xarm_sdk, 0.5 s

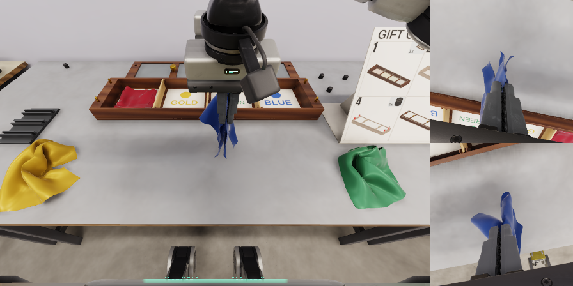R 446 -21 205, -11 0 -99, 0 -100 0, 2. L 339 -20 204, 10 0 -99, 0 100 0, 3. Base. Head 0 52. Camera 115 0 413, 61 0 -79, 0 -100 0
right.set_servo_cartesian([445.5, -21.4, 204.8, -179.8, 6.0, 0.0])
right.set_gripper_position(18)
left.set_servo_cartesian([339.2, -20.4, 204.1, -179.8, 5.9, -179.9])
left.set_gripper_position(20)
base.move(0.0, 0.0, 0.0)
head.move(0.0, 52.1)

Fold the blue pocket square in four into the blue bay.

right.set_servo_cartesian([445.5, -21.4, 204.8, -179.8, 6.1, 0.0])
right.set_gripper_position(8)
left.set_servo_cartesian([339.6, -21.7, 204.4, -179.8, 5.9, -179.9])
left.set_gripper_position(12)
base.move(13.7, -0.6, -4.6)
